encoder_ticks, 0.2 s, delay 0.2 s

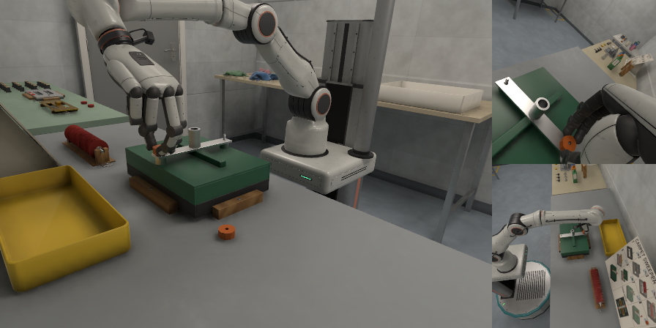R joints 3 43 51 -4 118 -145, 696 94 937, 1 1 -100, -22 98 0, 21, tips 23 44 176, 35 86 178, 9 86 178, -14 60 79, -31 59 72. Torso joints 361. Camera 1016 686 1145, -65 -67 -35, -73 68 4
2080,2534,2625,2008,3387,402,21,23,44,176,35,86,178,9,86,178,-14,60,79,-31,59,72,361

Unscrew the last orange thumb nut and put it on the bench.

2074,2585,2542,1937,3495,314,6,23,54,174,33,79,176,9,80,175,-14,60,79,-30,59,72,362
